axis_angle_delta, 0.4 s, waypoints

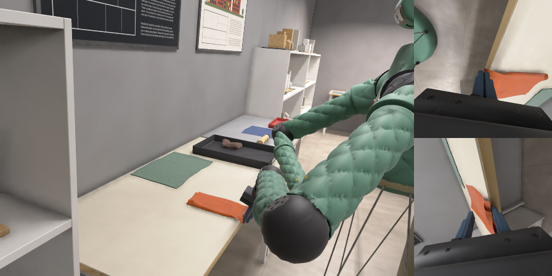R 510 100 25, 92 8 -38, -38 2 -92, 40. L 499 196 20, 34 -17 -93, 94 5 33, 2. Base. Camera 246 1229 618, 38 -88 -28, -91 -42 8

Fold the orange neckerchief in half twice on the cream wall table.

right position: 0.2 -0.1 0.0; rotation: 0.40 -0.91 -0.12 0.1; gripper: 0.0
left position: 0.0 0.0 0.0; rotation: -0.18 0.98 0.01 0.3; gripper: 0.0
base: 0.0 0.0 0.0
